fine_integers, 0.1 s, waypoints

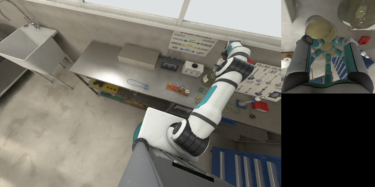R 740 -305 204, -6 -35 -94, -71 -64 28, 40, tips 0 -29 145, 28 -9 147, 17 23 147, -16 22 146, -26 -8 146. Base. Camera 0 204 909, 38 13 -92, 33 -94 0
73977,-30509,20364,25650,-10977,1175,4031,0,-2890,14531,2800,-855,14654,1680,2336,14680,-1560,2178,14608,-2639,-833,14551,0,0,0

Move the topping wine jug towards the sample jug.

73837,-30221,20051,25629,-10865,1111,4640,0,-3473,14574,3251,-1112,14614,1940,2643,14547,-1969,2556,14562,-3180,-1100,14596,-17,-50,5
